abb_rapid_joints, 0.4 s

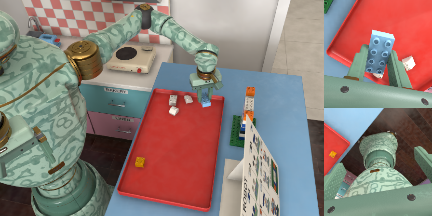R joints 143 23 -93 93 -94 126 -152, 404 -78 474, 0 0 -100, 0 -100 0, 110. L joints 98 109 -100 105 -121 94 -61, 289 592 135, 1 0 -100, -50 -87 0, 30. Torso joints 286. Base. Camera 828 -48 964, -54 42 -73, 66 75 -6
T_ROB_R: MoveAbsJ [142.8,23.1,-93.5,92.6,-94.0,126.3,-152.3], vmax, fine, tool0;
T_ROB_R: g_MoveTo 110.0;
T_ROB_L: MoveAbsJ [98.2,108.5,-100.4,105.2,-120.8,93.7,-60.9], vmax, fine, tool0;
T_ROB_L: g_MoveTo 30.3;
Set_torso [286.1];
Set_base [0.0,0.0,0.0];

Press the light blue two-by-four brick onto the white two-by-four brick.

T_ROB_R: MoveAbsJ [142.7,23.1,-93.5,92.7,-94.0,126.2,-152.2], vmax, fine, tool0;
T_ROB_L: MoveAbsJ [95.2,95.4,-86.0,87.9,-125.0,108.9,-86.2], vmax, fine, tool0;
T_ROB_L: g_MoveTo 20.4;
Set_base [-0.1,-0.1,0.0];
